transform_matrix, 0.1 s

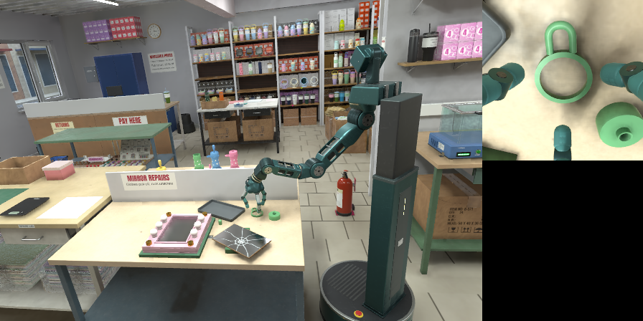R 336 518 48, 0 0 -100, -82 -57 0, 76, tips 0 -47 152, 40 23 152, -40 23 152. Base. Camera -769 1379 827, 76 -55 -35, -61 -79 -9
matrix: 0.574 -0.819 0.004 0.336 -0.819 -0.574 -0.002 0.518 0.004 -0.003 -1.000 0.048; gripper: 0.076; thumb: 0.000 -0.047 0.152; index: 0.040 0.023 0.152; middle: -0.040 0.023 0.152
base: 0.000 0.000 0.000

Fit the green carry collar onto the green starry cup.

matrix: 0.575 -0.818 0.002 0.335 -0.818 -0.575 0.002 0.517 -0.001 -0.003 -1.000 0.044; gripper: 0.077; index: 0.041 0.023 0.152; middle: -0.041 0.023 0.152
